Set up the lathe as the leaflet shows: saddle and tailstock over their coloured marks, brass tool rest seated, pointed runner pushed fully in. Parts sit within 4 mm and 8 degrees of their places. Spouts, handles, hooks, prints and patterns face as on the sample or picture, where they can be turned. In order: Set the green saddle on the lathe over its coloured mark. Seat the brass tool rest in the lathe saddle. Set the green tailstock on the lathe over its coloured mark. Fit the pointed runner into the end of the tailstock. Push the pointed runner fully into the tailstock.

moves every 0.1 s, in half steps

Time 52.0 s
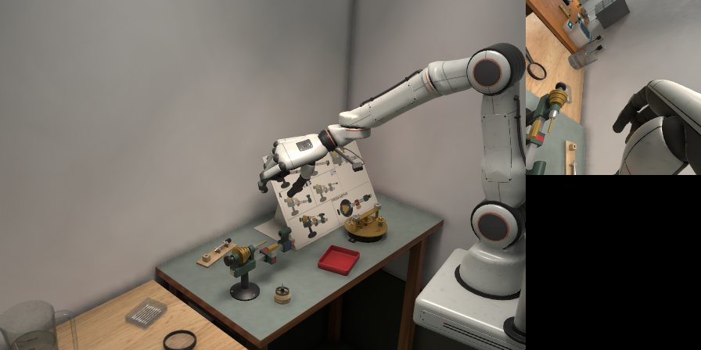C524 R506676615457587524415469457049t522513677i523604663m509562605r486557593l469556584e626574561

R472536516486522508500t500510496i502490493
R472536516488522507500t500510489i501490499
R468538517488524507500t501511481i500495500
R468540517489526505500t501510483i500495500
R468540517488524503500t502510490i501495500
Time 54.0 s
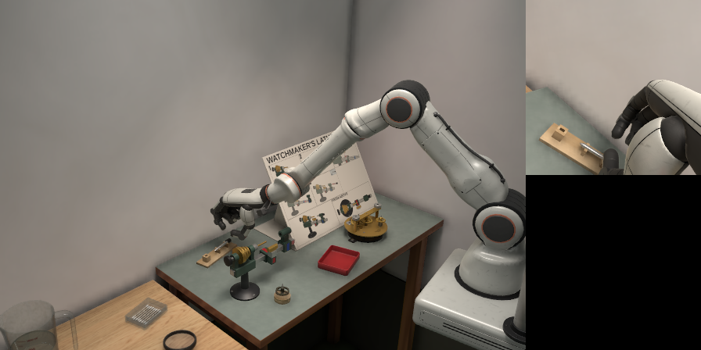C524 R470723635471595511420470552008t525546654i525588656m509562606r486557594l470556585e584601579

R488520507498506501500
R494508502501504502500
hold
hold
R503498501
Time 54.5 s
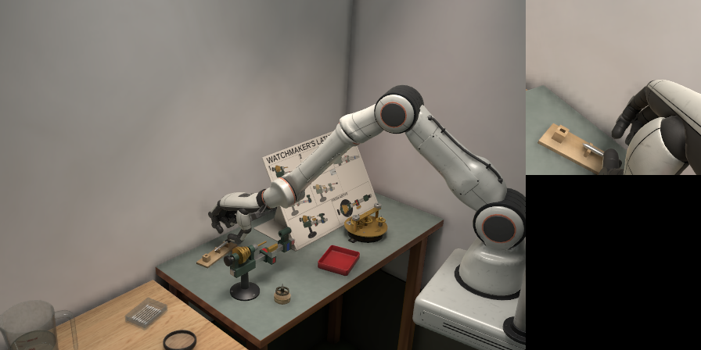C524 R468726636471595511422470555008t525546654i525588656m509562606r486557594l470556585e581604580

R501500502
R500508504
R496518506
R494526507501498502500
R492528507
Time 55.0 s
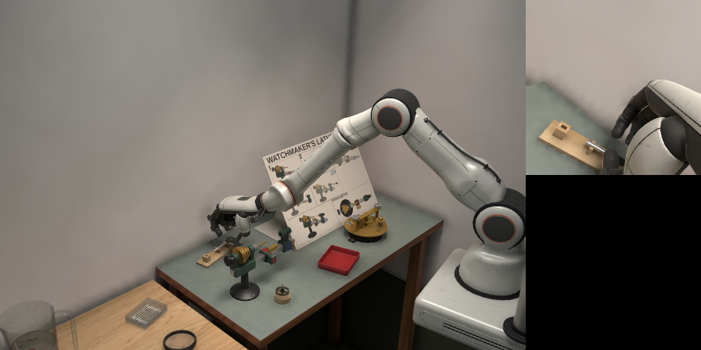C524 R467730637471595511422469554008t525546654i525588656m509562606r486557594l470556585e579607582

R494526507
R497520503
R497514503
R499512503
R500506500
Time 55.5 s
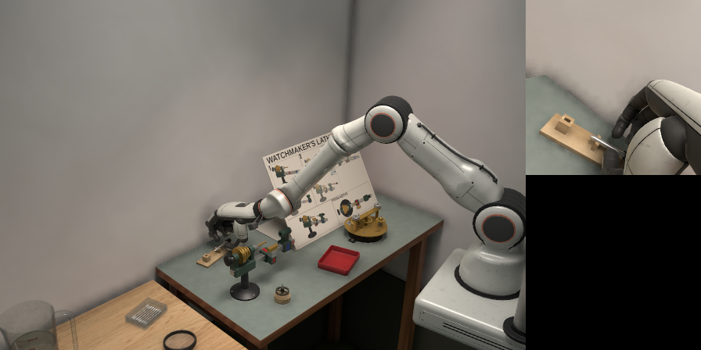C524 R465736638471595511421469554008t525546654i525588656m509562606r486557594l470556585e577612583

hold
hold
hold
Rt500503500i500497500
Rt499505500i500495500
Rt500505500
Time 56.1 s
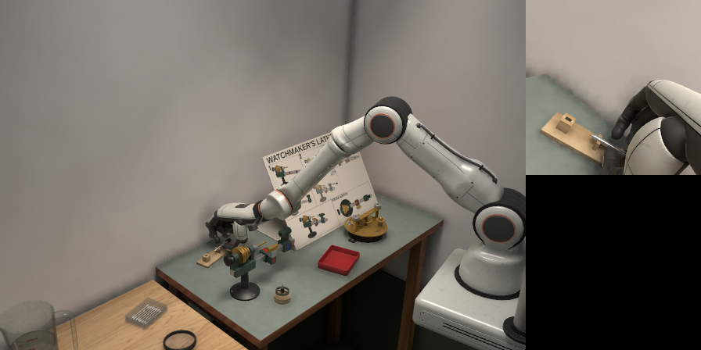C524 R465736638470595511422469554004t524548654i525585657m509562606r486557594l470556585e576612583

Ri501495500
Rt500502500i500495500
Rt500502500i501495500
Rt500503500i501495500
Rt500504500i501495500
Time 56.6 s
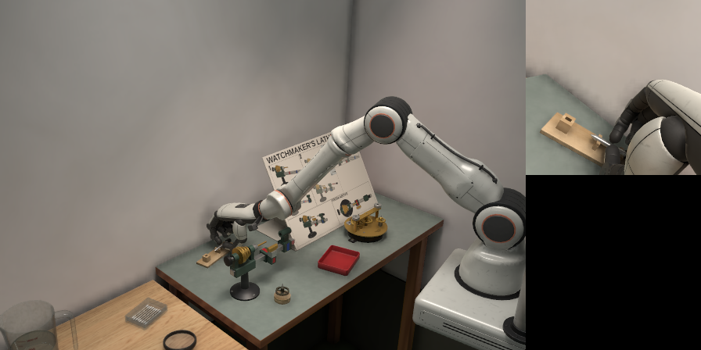C524 R465736638470595511422469554000t524553654i526578657m509562606r486557594l470556585e576612583

Rt500504500i500495500
Rt500499500i500499500
Rt500503498i500496497m500500498r500500498l500500498
Rt501507496i501493495m500499495r500500496l501500496
Rt501509495i501492495r500500496
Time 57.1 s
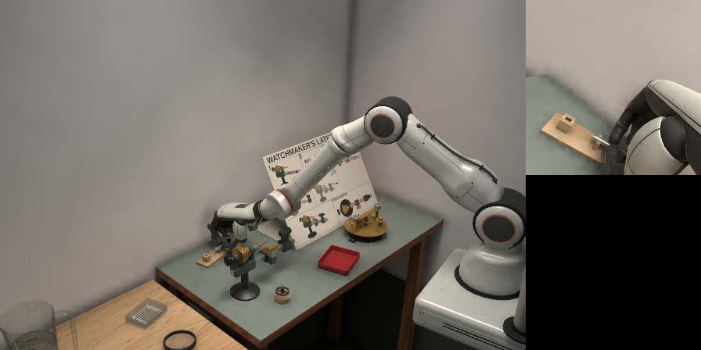C524 R465736638470595511422469554000t524553655i526576657m509562603r486557592l470556583e576612583

Rm500500495r500500496l501501496
Rt502510495i502491495m500500495r500500496l501501496
Rm500500496r500500496
Rm500500496r500501496l500501497
Rm500500496r500501496l500501497
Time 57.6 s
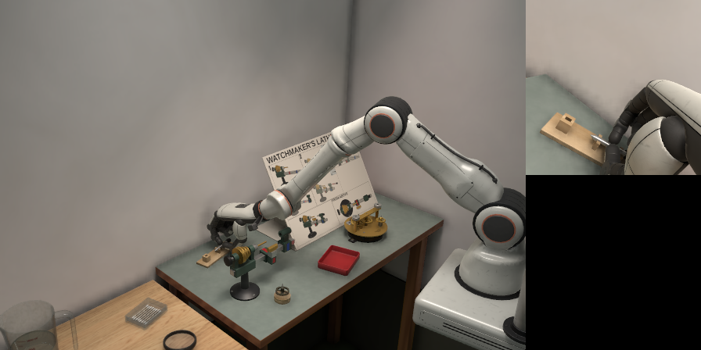C524 R465736638470595511422469554000t524554655i527576657m509561596r486557585l470557577e576612583

Rm500500496r499501496l500501497
R503492501m500501496r499501497l500501497
R503484501
R502474499m500502498r500502498l500501498
R502470499
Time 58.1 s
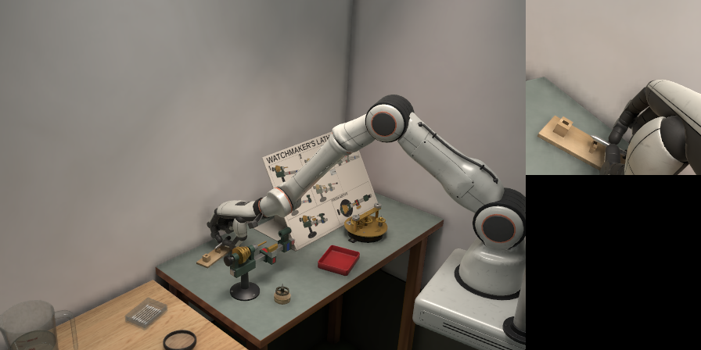C524 R465733638470595511422469554000t524553655i527576657m509563590r486559581l469559573e577610583

R502470499
R503476501m500501499r499502499
R502486499
hold
hold
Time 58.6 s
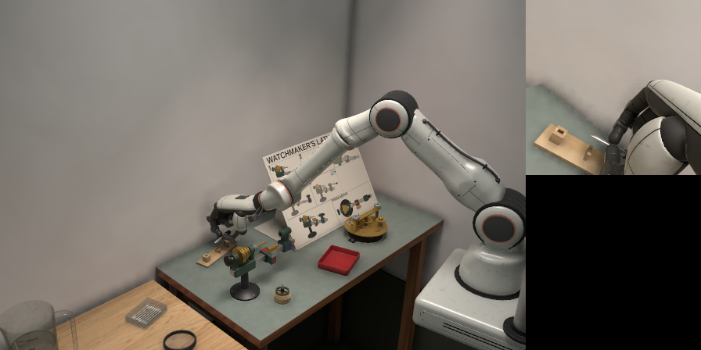C524 R465729638470595511422469554000t524553655i527576657m509564589r485561579l469560572e579608582

hold
hold
R514488497
R529478492
R549464487
R563456481
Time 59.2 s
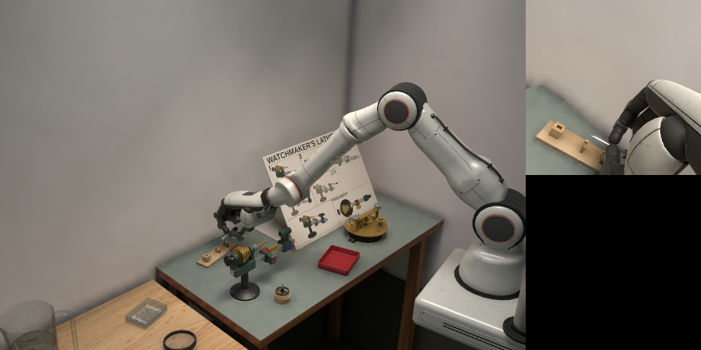C524 R472723636470595512422468554000t524553655i527576657m509564589r485561579l469560572e583602580

R574448476
R578446475
R582444473
R580444474
R580444474
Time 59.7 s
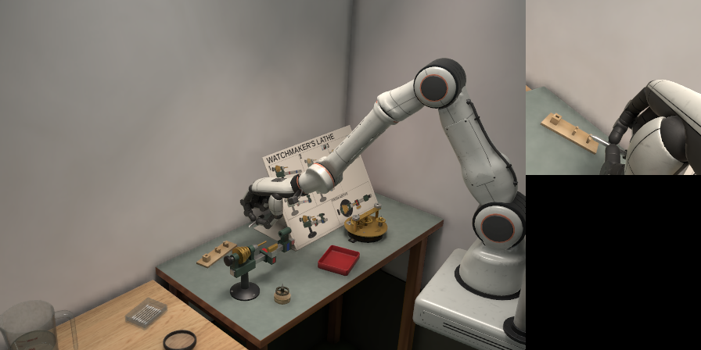C524 R494708629469594512422468554000t524553655i527576657m509564589r485561579l469560572e601585572

R580446474
R583452477497502497500
R589460481497506499500
R591488491497512499500
R588516503496518500500
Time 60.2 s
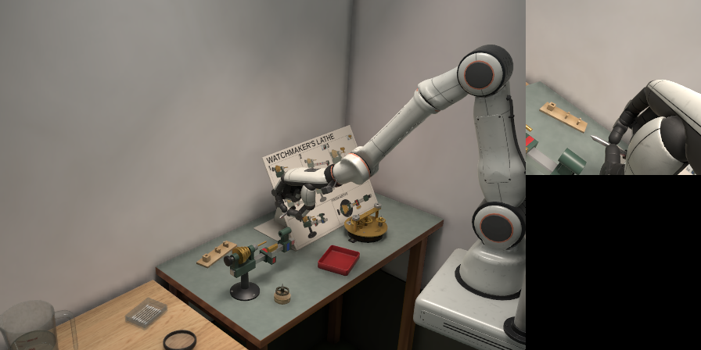C524 R518700625469594513426468559000t524553655i527576657m509564589r485561579l469560572e622575561

R572540512496522500500
R555550514496522500500
R528542504497516499500
R504522494499510498500
R496508491
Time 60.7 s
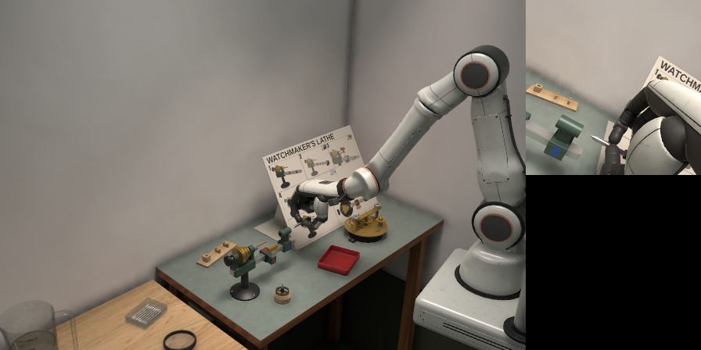C524 R526709626471595515436469570000t524554655i527576657m509564589r485561579l469560572e620576563

R498500496
hold
hold
R497498493
R490498487503498501500
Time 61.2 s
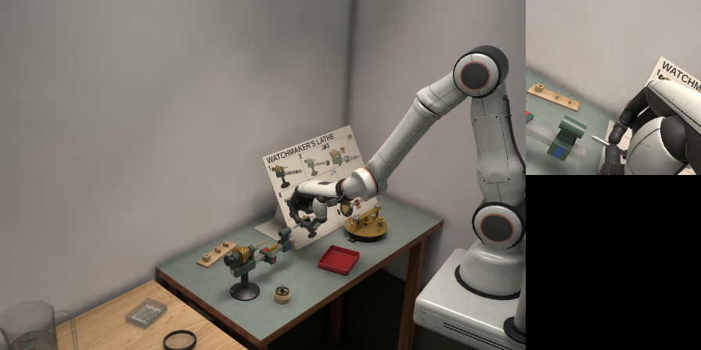C524 R525709624471595515436469570000t524554655i527576657m509564589r485561579l469560572e620576562

R490500487
R492502490
R493500494
R494500496498500501500
R495500493
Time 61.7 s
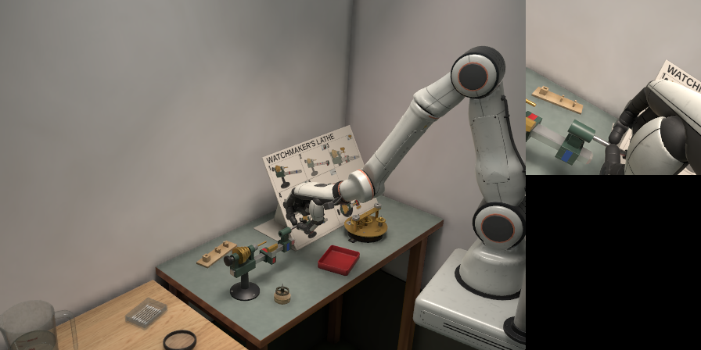C524 R523710622471594515435469570000t524554655i527576657m509564589r485561579l469560572e618576562

R494498491498502501500
R497496493498508501500
R498498496496512502500
R499498498494518502500
R500498500493524503500
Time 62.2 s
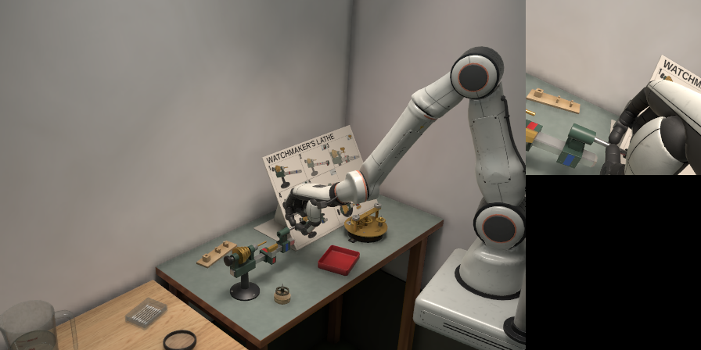C524 R521709621471594515444471578000t524554655i527576657m509564589r485561579l469560572e617576561

R502498499493526505500
R501500497493526505500
R498498496494522502500
R495498498496516502500
R490498497
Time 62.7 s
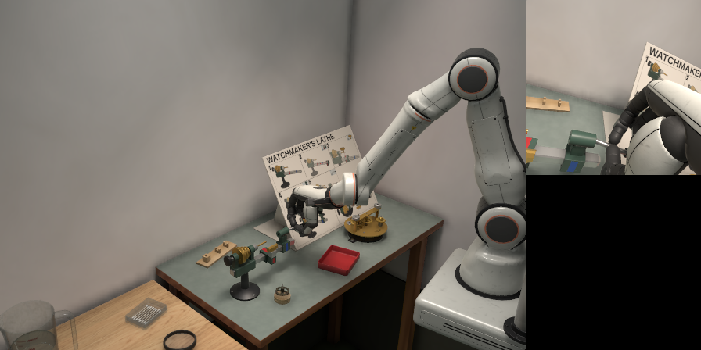C524 R521710620470594515461474589000t523553655i527576657m509564589r485561579l469560572e615577559

R485496495500498500500
R485494495502494499500
R488496498504492498500i501492496
R491496499
hold
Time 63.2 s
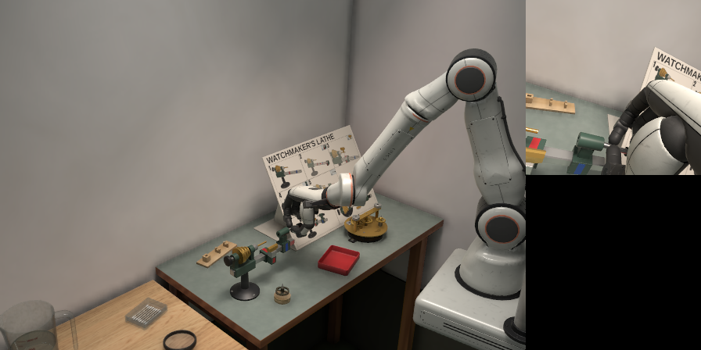C524 R518710618471594515457473586000t522553655i526575657m509564589r485561579l469560572e614577559

hold
hold
Rt502505498i501496498
Rt500501500i500499500
Rt500499500i500501500
Rt500498500i499502500
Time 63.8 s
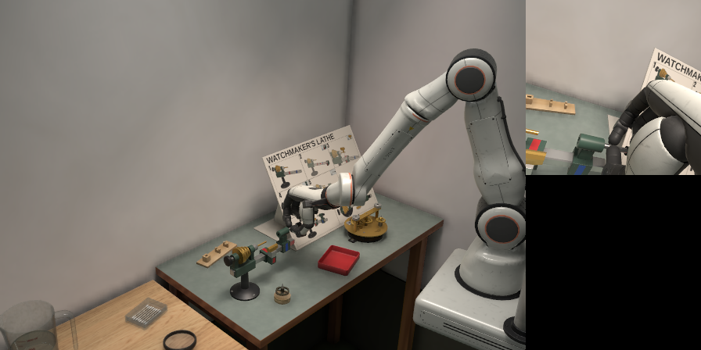C524 R518709619471594515457473586000t522552655i526575658m509564589r485561579l469560572e614577559

Rt501498500i500503500
Rt501497500i500503500
Rt501491499i499510499m500498506r500498505l501498504
Rt501485499i498514499m500497510l500498504
Rt500485500i498516500m500497511r500497509l501497508
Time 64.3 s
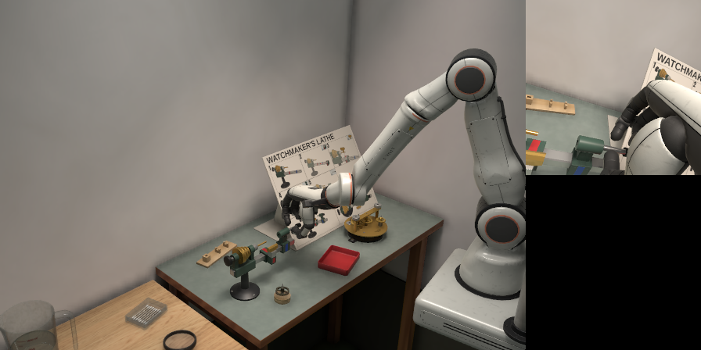C524 R518709619471594515457473586012t523542654i525587656m509562595r485559583l469558575e614577559

Rt500493500m499500509r500499506l501499505
Rt501500500i499505500m499501506r500500505l501500504
Rt501502500r500500503l501500502
Rm500500502r500500503l500500502
Rl500500502
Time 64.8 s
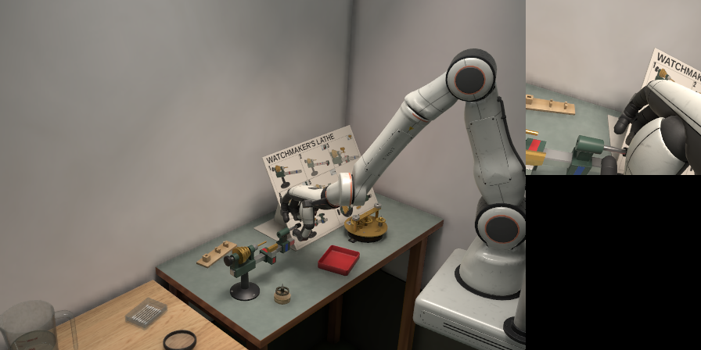C524 R518709619471594515457473586023t524536655i524597657m509562605r486558592l469556582e614577559

R504492498r500499502l501500502
R507484497
R511472495l501499501
R513462495
R513462495
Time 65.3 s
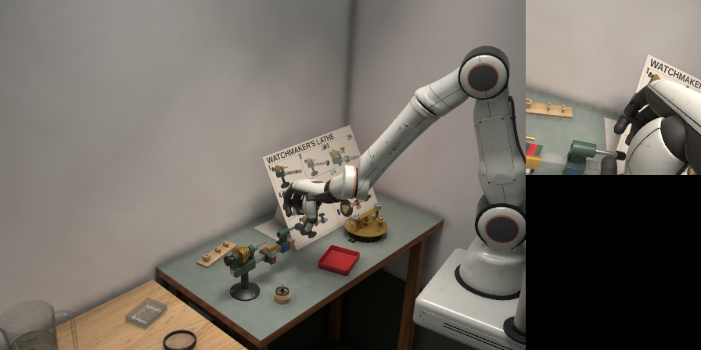C524 R520703618470594515457473586023t524536655i524597657m509562605r486557594l470555584e620575557

R511470495
R507482497
hold
hold
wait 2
Rt500499501i500502502m500500501
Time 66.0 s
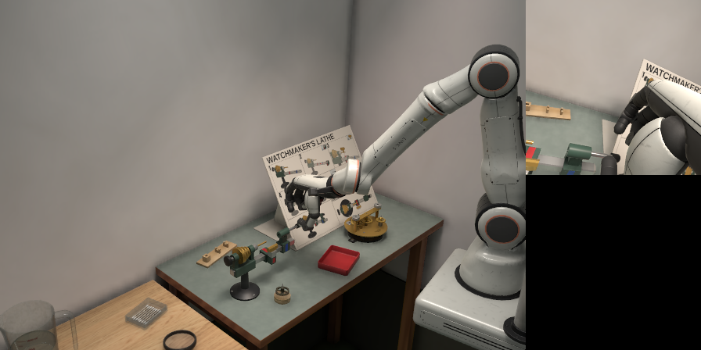C524 R521700617471594515457473586023t524536655i524597657m509562605r486557594l470555584e624574555

Rt500491511i499512513m499501513
Rt500474521i500529520m498518547
Rt499463519i505541515m499561566
Rt499462507i510533505m499579551
Rt498477499m501562519
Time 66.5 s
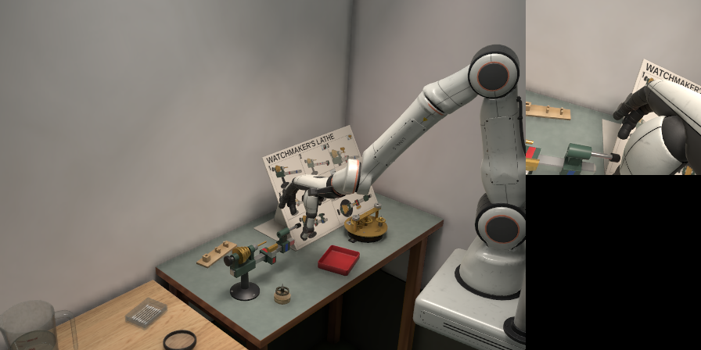C524 R521700617471594515457473586115t523496677i528643678m507619676r486557594l470555584e624574555

Ri505505499m502530501
Rt499496499m502510499
hold
hold
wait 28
R502498499504496498500t500507502i500495501m500498500
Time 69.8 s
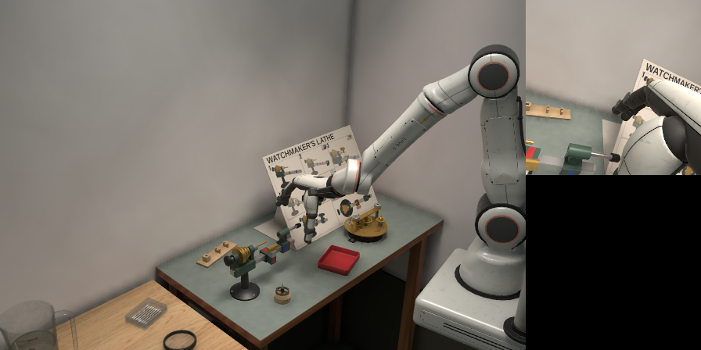C524 R521700617471594515457473586136t521484675i533648677m509649678r486557594l470555584e624574555

R502498499508490499500t500511501i500491501m500492500
R501498497512482497500t500509501m500489500
R501498497516476496500i500495500m500495500
R501496497520474496500t500502500i500499500
R502498495520472496500t500501500i500499500m500498500
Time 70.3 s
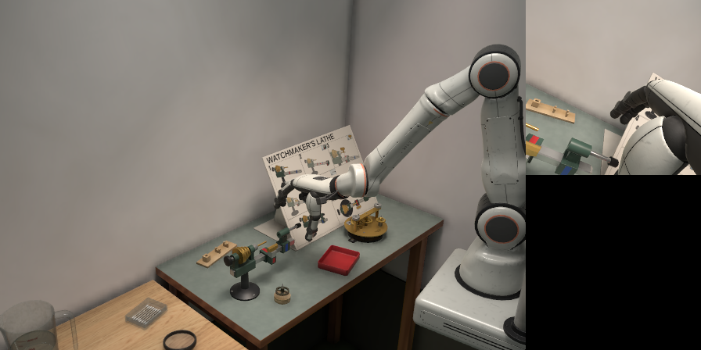C524 R521700617471593523442464573122t522495677i533638678m509640678r486557594l470555584e625574555

R502498495518470497500m500498500
R503498497516470498500t500499500
R503498497514472498500
R503498497514472498500
R503498497514470497500
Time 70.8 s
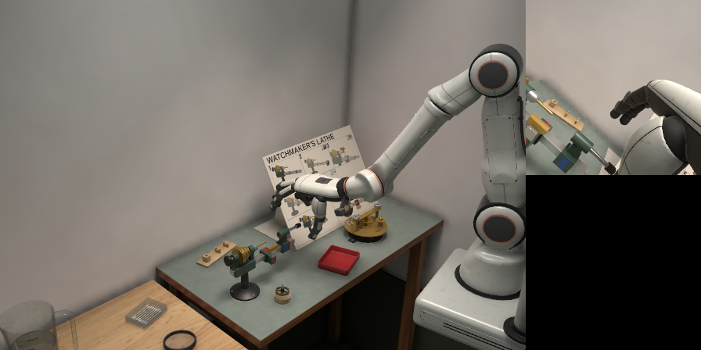C524 R521699616467590530423456547122t522495676i533637678m509638678r486557594l470555584e626574556

R503496497512470497500
R503498497510472498500
R503498497510472498500
R501498497509470496500
R502498499509470496500
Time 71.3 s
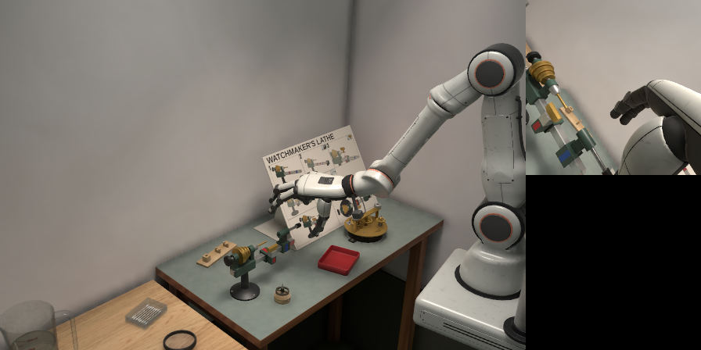C524 R521699615462587530412455518122t522495676i533637678m509638678r486557594l470555584e627574559

R502498499509470496500
R504498498509470494500
R503498497509468494500
R501496497510468494500
R502498499510466492500
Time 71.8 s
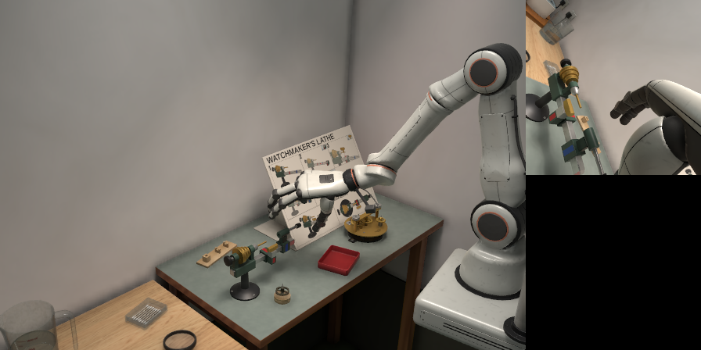C524 R522698615458587527409460487122t522495676i533637678m509638678r486557594l470555584e626575562

R502496499509468490500
R502498499511468489500
R501498497513468488500
R502498499513468488500
R502496499512468487500
